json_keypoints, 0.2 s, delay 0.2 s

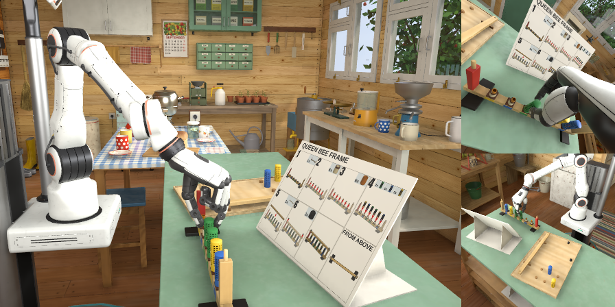R 470 -352 108, 1 -1 -100, 100 -8 1, 9, tips 23 46 176, 22 88 178, 10 64 89, -15 61 79, -31 60 72. Base. Camera 386 -1229 486, 15 96 -23, 99 -15 1
{"arm": {"points": [468.5, -350.2, 227.5, 455.7, -350.8, 107.3, 484.6, -353.0, 107.8], "thumb": [22.7, 46.1, 176.1], "index": [22.1, 88.2, 178.1], "middle": [9.6, 64.4, 88.8], "ring": [-14.7, 61.1, 79.5], "little": [-31.3, 59.5, 72.4]}, "base": [0.0, 0.0, 0.000]}

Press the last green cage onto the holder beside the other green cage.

{"arm": {"points": [468.5, -349.4, 234.3, 451.7, -349.7, 114.1, 488.7, -352.6, 114.6], "thumb": [22.6, 38.8, 176.1], "index": [22.0, 94.9, 177.3], "middle": [9.6, 63.4, 90.8], "ring": [-14.8, 60.1, 81.5], "little": [-31.2, 58.5, 74.4]}, "base": [0.0, 0.2, 0.000]}
